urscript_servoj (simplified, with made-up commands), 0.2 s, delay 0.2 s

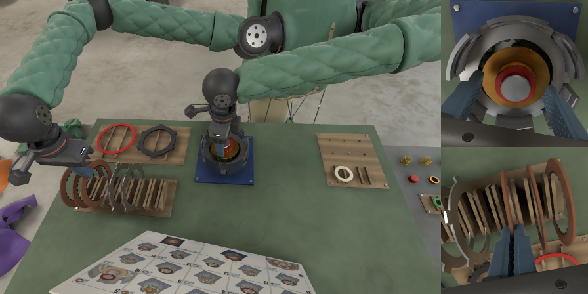R joints 38 110 -35 98 106 -92 14, 492 -837 146, 0 0 -100, -31 -95 0, 3. L joints 116 -18 -96 88 -64 77 -18, 459 -459 97, -1 -1 -100, -87 50 0, 72. Torso joints 476. Camera 838 -536 629, -56 10 -82, 24 97 -5
right: servoj([0.6668, 1.9274, -0.6174, 1.7098, 1.8513, -1.6025, 0.2468])
right: rq_move(249)
left: servoj([2.0281, -0.3154, -1.6720, 1.5369, -1.1202, 1.3431, -0.3140])
left: rq_move(88)
set_torso([0.476])

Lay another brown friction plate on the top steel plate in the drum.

right: servoj([0.6066, 1.9077, -0.3828, 1.6295, 1.8602, -1.7893, 0.2466])
right: rq_move(255)
left: servoj([1.9972, -0.2581, -1.5754, 1.5125, -1.1278, 1.2526, -0.3503])
left: rq_move(109)
